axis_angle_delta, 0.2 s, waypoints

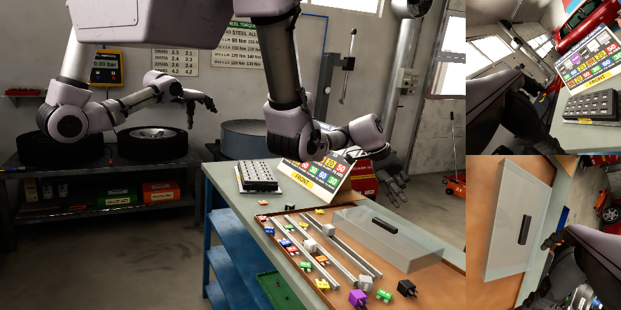R 551 -376 168, -19 -73 -65, 85 21 -48, 61, tips 15 -6 124, 25 96 126, 5 44 74, -11 40 66, -27 37 60. L 408 288 310, 47 8 -88, -88 10 -46, 96, tips 15 12 123, 26 -105 124, 5 -106 125, -16 -106 122, -40 -102 103. Base. Camera -340 -513 508, 73 62 -29, 66 -75 5

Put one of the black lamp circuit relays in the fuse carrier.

right position: -3.1 -1.6 -1.7; rotation: -0.30 -0.40 -0.86 13.9; gripper: 4.9; thumb: 0.0 1.0 0.0; index: -0.1 -1.0 0.0; middle: 0.0 0.0 0.0; ring: 0.0 0.0 0.0; little: 0.0 0.0 0.0
left position: 0.0 0.0 0.0
base: 0.0 0.0 0.0
